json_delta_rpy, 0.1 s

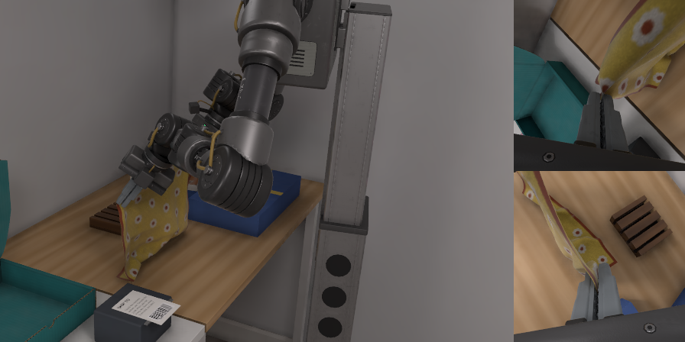R 302 -10 970, 47 28 -84, 77 -58 24, 2. L 371 270 973, 57 -1 -82, -81 -20 -55, 2. Base. Camera -99 1488 1560, 13 -92 -36, -98 -17 7

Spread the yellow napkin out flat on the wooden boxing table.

{"right": {"position": {"x": -7.9, "y": 2.0, "z": -10.4}, "rotation": {"roll": -0.8, "pitch": 1.6, "yaw": -0.2}, "grip": 0.00}, "left": {"position": {"x": -8.0, "y": 2.7, "z": -10.5}, "rotation": {"roll": 0.3, "pitch": 2.0, "yaw": -0.2}, "grip": 0.05}}
